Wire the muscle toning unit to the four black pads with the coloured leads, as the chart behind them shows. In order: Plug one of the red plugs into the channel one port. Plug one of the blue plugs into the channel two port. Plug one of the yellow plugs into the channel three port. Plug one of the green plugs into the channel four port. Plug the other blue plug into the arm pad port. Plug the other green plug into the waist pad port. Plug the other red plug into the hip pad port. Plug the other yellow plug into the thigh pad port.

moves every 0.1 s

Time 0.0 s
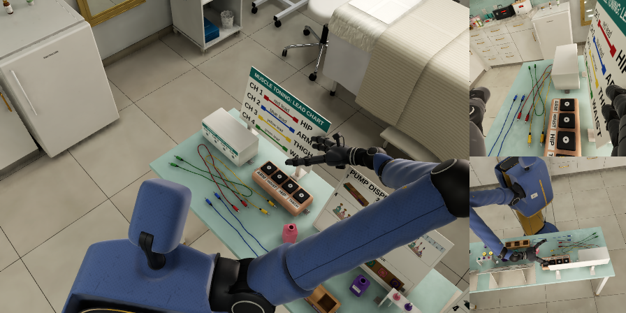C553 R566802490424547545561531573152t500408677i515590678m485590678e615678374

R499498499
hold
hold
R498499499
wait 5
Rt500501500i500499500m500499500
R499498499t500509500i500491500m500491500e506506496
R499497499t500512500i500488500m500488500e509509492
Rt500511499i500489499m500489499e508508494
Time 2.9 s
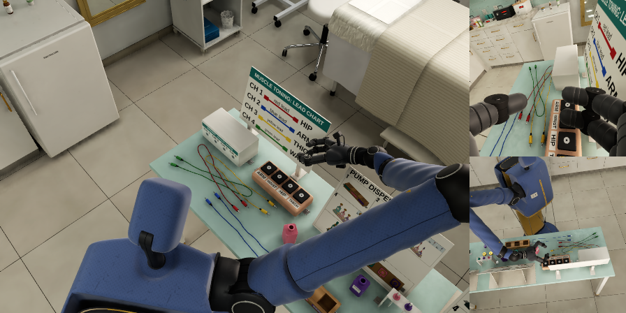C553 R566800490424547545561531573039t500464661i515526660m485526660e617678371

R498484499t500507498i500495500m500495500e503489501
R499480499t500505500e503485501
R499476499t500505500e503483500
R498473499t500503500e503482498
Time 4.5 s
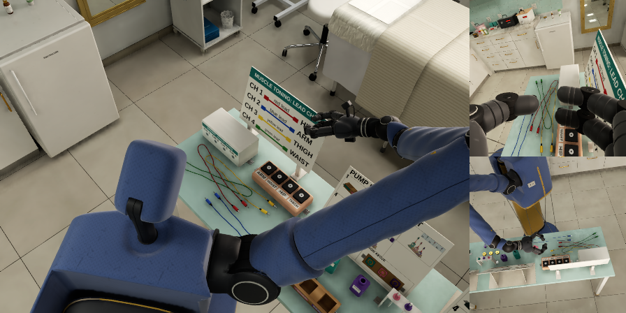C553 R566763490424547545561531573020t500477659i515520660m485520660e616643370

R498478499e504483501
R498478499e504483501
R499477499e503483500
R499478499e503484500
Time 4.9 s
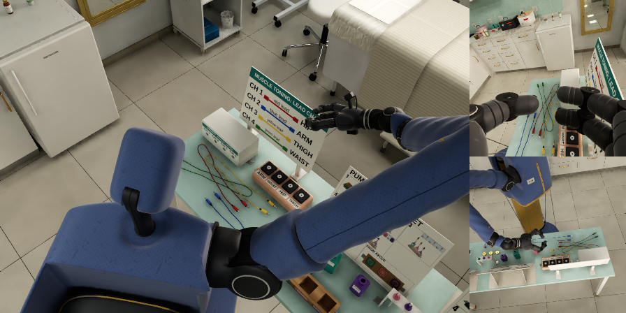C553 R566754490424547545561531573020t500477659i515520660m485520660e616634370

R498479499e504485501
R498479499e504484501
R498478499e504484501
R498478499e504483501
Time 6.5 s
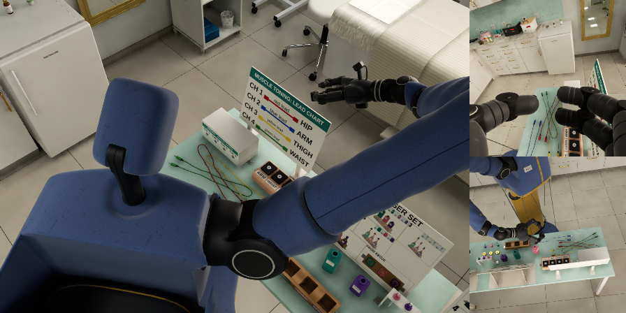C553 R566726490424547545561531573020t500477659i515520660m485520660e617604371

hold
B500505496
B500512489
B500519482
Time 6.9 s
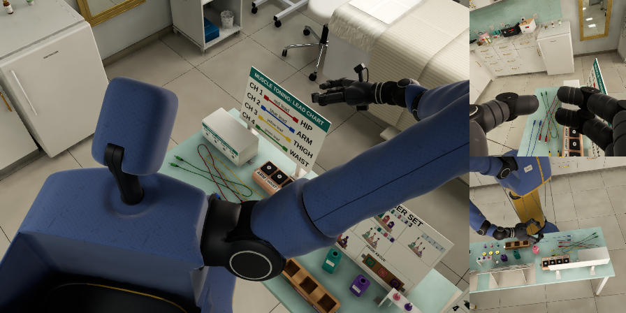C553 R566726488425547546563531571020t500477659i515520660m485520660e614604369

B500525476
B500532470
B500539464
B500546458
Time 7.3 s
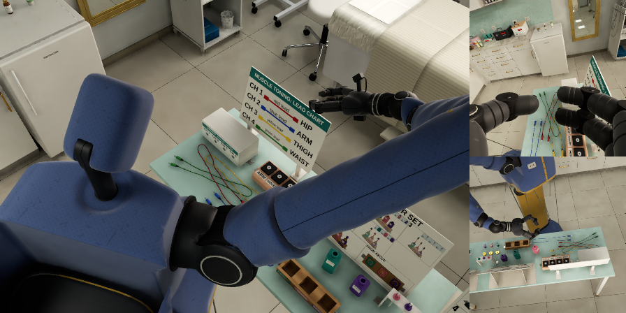C553 R564726479429547553569531565020t500477659i515520660m485520660e603604357

B500551453
B500556449
B501561445
B502564441
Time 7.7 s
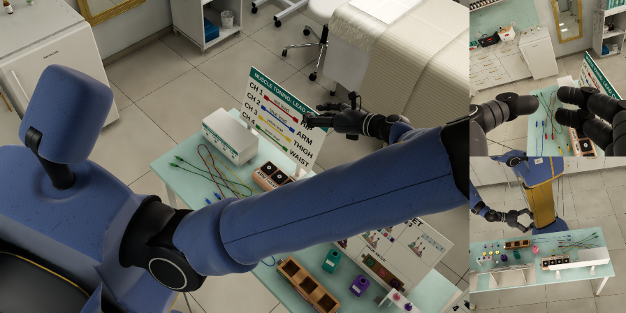C553 R559726465439547564579531553020t500477659i515520660m485520660e579604339

B502567438
B502570436
B502572434
B502573433
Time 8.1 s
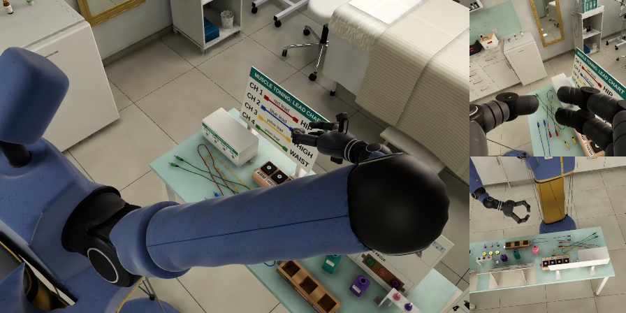C553 R551726449452547574588531537020t500477659i515520660m485520660e547604322

B502572433
B502572433
B502571434
B502570436
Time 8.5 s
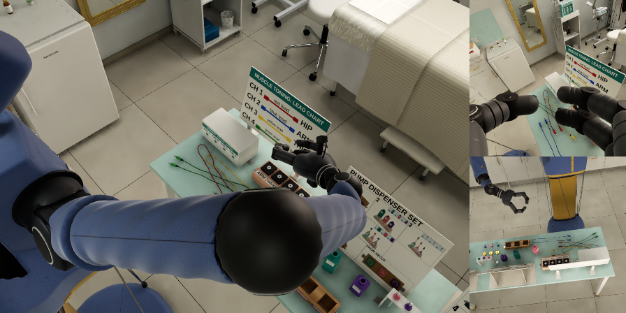C553 R540726435468547582593531519020t500477659i515520660m485520660e510605311

B501566439
B501564441
B501559446
B501555450
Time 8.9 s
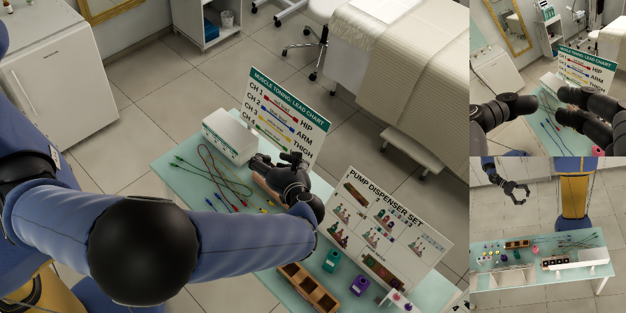C553 R527726424483547587595531503020t500477659i515520660m485520660e477605307

B501549455
B501543460
B500537466
B500531472
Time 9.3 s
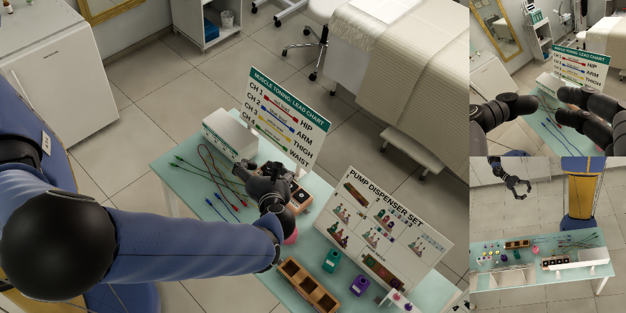C553 R519726419492547588595531492020t500477659i515520660m485520660e453605308

B500524478
B500517484
B500509492
hold
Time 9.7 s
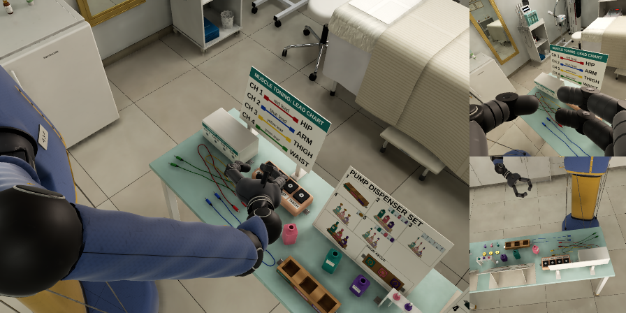C553 R515726417496547588594531488020t500477659i515520660m485520660e444605309

hold
hold
hold
hold
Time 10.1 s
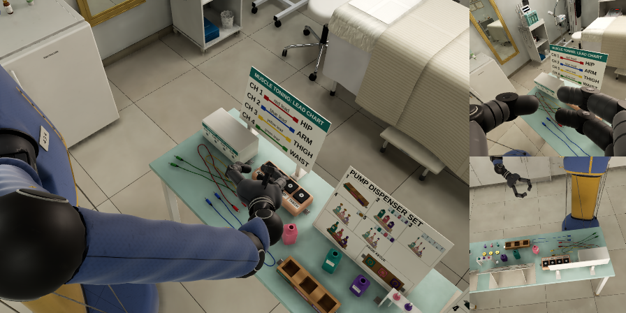C553 R516726417496547588594531488020t500477659i515520660m485520660e444604310

R497498502e504501503
Re509496513
Re512492522
Re513491526
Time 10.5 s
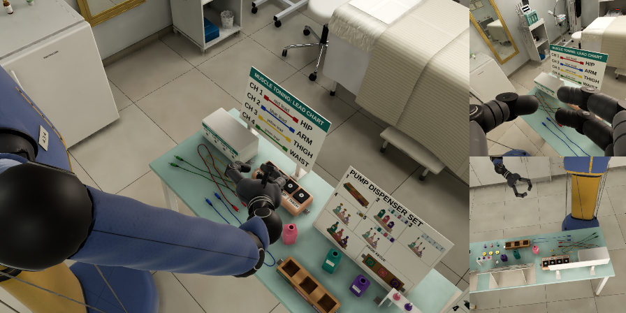C553 R516726417496547588594531488020t500477659i515520660m485520660e446601316

Re513492526
Re514493526
Re514495524
hold
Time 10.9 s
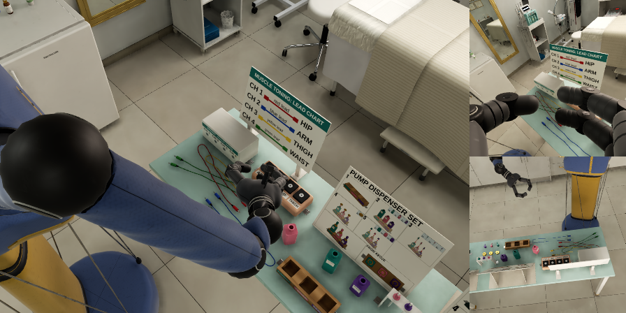C553 R516726417496547588594531488020t500477659i515520660m485520660e450595329

Re507504503
hold
hold
hold
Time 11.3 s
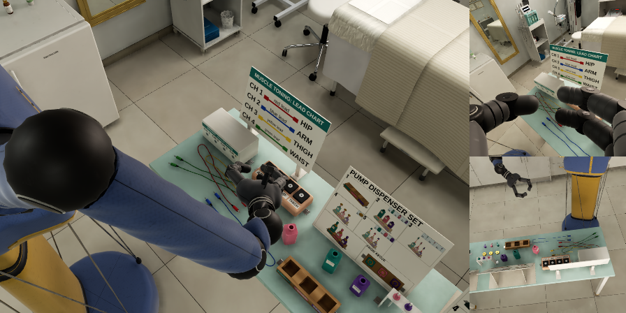C553 R516726417496547588594531488020t500477659i515520660m485520660e451595331

hold
hold
R498498500
R499498499500501501500
R499497497501502502500
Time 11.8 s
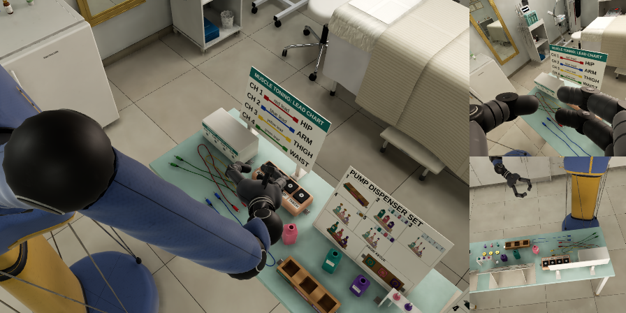C553 R516726417496546588594532487020t500477659i515520660m485520660e450595330

R499496496501502502500
R500496494501503502500
R501496493501503502500
R501495492501504503500
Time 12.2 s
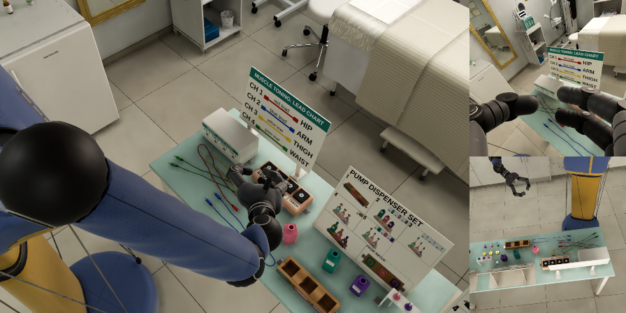C553 R517725414498545589592535484020t500477659i515520660m485520660e449596327

R501494492501505504500
R501494490502505505500
R501495489502505505500
R502495487503506505500
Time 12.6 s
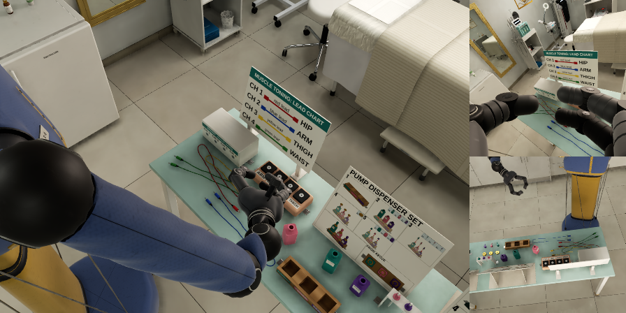C553 R518723409502542590588543478020t500477659i515520660m485520660e446597321

R502495486503506506500
R502495485503506507500
R502494485504507508500
R502495485504507508500e491516472
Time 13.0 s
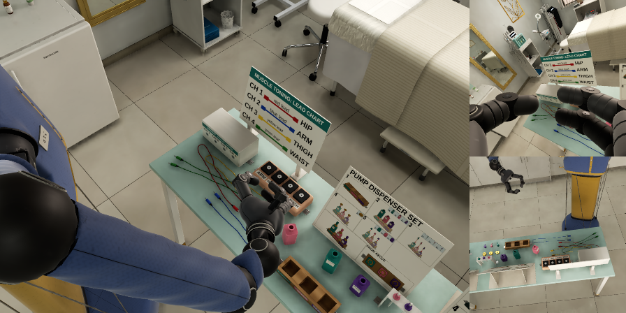C553 R520721402507538592580554472020t500477659i515520660m485520660e442601312

R501495484504507508500
R501496483505508509500
R501496483506508510500
R501498483506507511500e490522470
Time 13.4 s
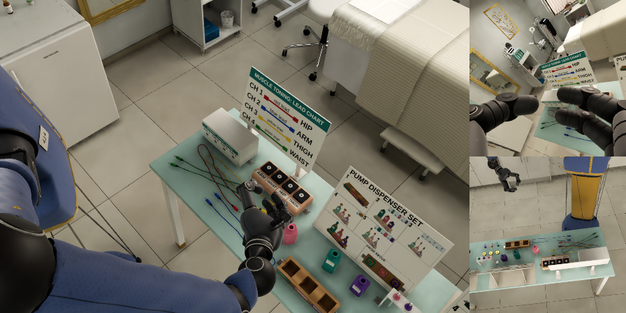C553 R522720394512532594568566468020t500477659i515520660m485520660e437606302

R501498483506507511500e489524469
R500499483507508512500e489524469
R500500484508508513500e490526470
R500501485508507513500e490528471
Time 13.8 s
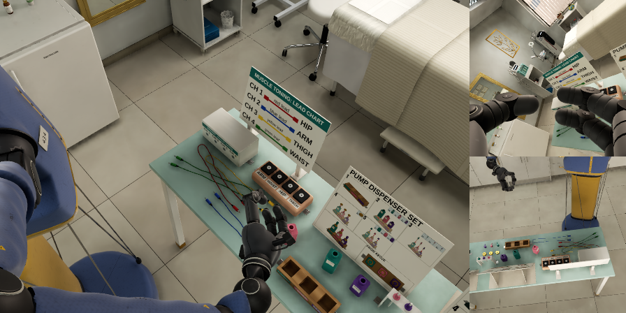C553 R523720387518525595550581469020t500477659i515520660m485520660e431614290

R500503485508507513500e490531471
R499504486509506514500e490532471
R499505488510506515500e491534471
R499506489510506516500e492535473
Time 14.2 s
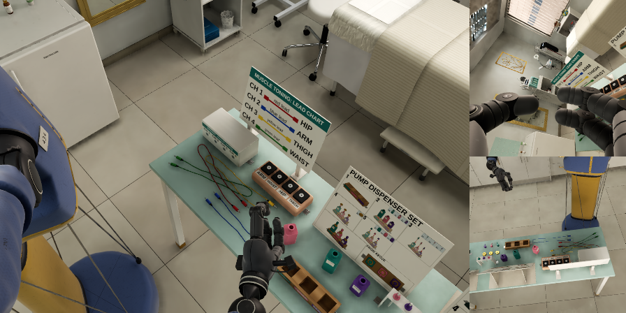C553 R524722381522516596528593478020t500477659i515520660m485520660e427626279

R499507491510505516500e492537474
R500510492510505517500e493540475
R501512494511505518500e494541476
R501515496511504519500e496542478
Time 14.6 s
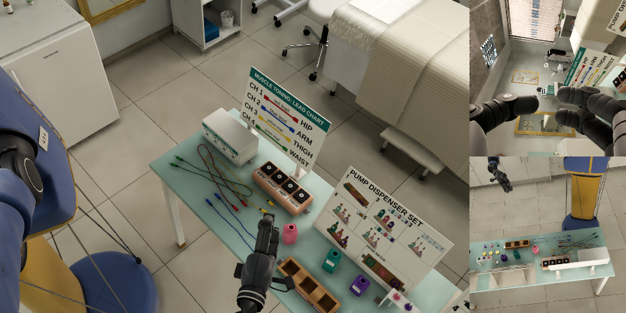C553 R524727377526508596501600492020t500477659i515520660m485520660e423640269

R502518499510504521500e498543481
R503522501510504523500e500544483
R504525504510504524500e501544485
R505530506510504526500e503545487
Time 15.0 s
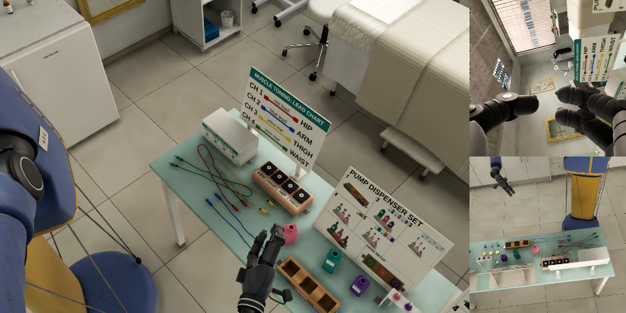C553 R527738378529503596466594508020t500477659i515520660m485520660e423658262

R506534509509505527500e505545490
R507537513509505529500e508544493
R507541516508504530500e509544495
R506545519507504532500e510544497
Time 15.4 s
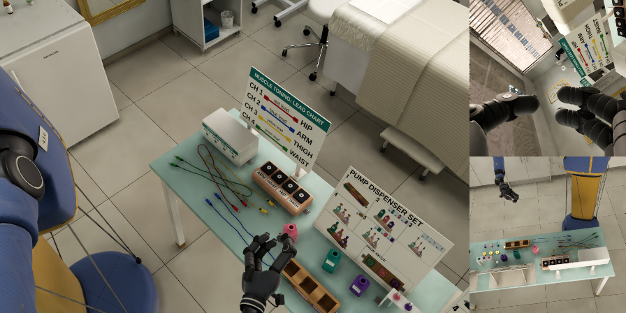C553 R530756383534504594430568522020t500477659i515521660m485520660e426677259

R505546522506504533500e511544499
R503548526506504534500e513542502
R501548529505504533500e515539505
R498549532504504533500e517539508
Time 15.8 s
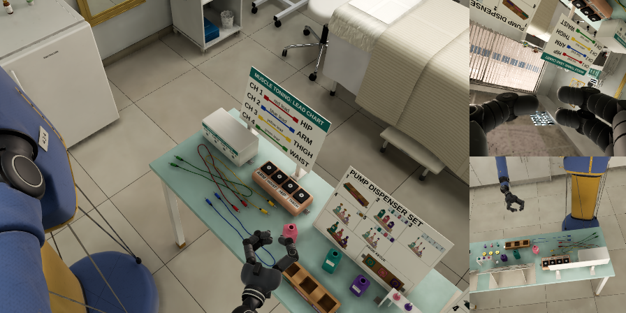C553 R532778395534512593408524531020t500477659i515521660m485520660e431695259

R497547535504504533500
R494547538503504534500
R492544539502503533500e519536513
R489542542501503532500e523533517
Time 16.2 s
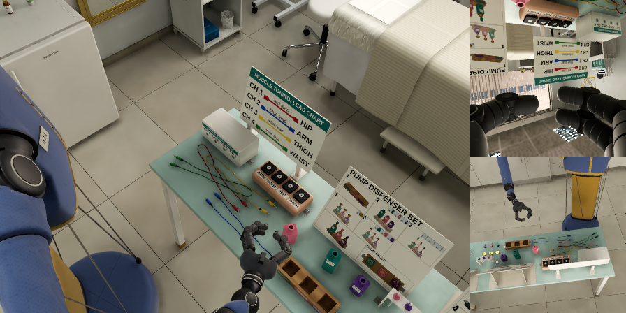C553 R530798410531523592409478535020t500477659i515521660m485521660e439712264

R486544546501503534500e527531520
R484543549500503534500
R484538545498502531500
R481535544496502529500e525527524
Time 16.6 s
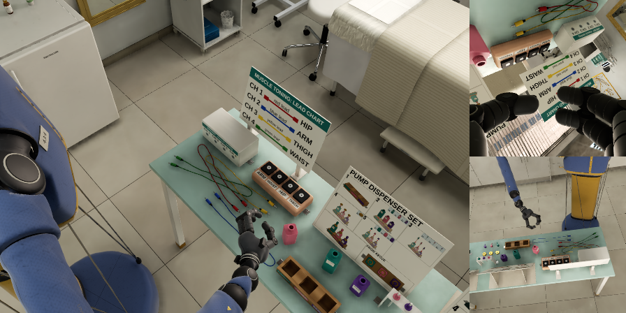C553 R523817430520535592432438539020t500477659i515521660m485521660e449726273

R479533543495503528500e527522526
R478530543494503527500e528519527
R477529542493503526500e528519529
R477526540492503525500e528518531
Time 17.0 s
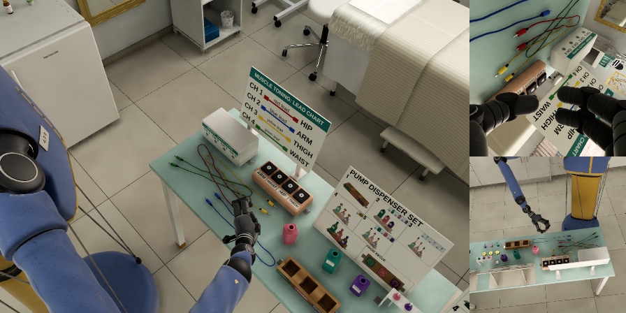C553 R514831448507548587463420547020t500478659i515521660m485521660e461736285

R476524537491503524500e527515531
R476522535490504522500e527512532
R477520533489504520500e527510533
R477517530488504518500e526508534
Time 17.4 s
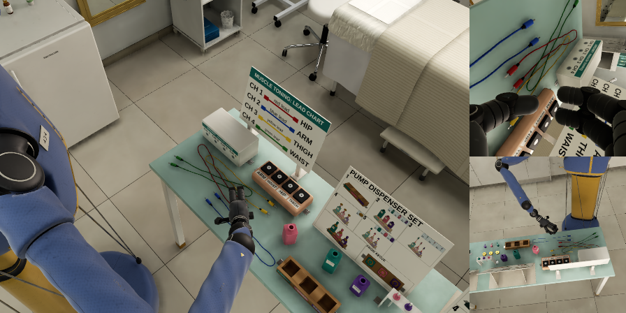C553 R504841462495560580492420560020t500478659i515521660m485521660e473742299

R477516528487504517500e526506535
R478515525487504516500e526502535
R480514522487505514500e525501536
R482512519486505512500e523500535
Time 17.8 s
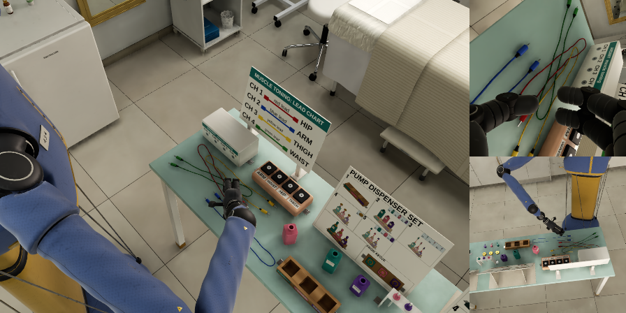C553 R495848472485572568514433573020t500478659i515521660m485521660e483744314

R484510516486505510500e522498535
R485508515486506509500e522496536
R487507512485506507500e521495535
R489506510486506506500e520493535
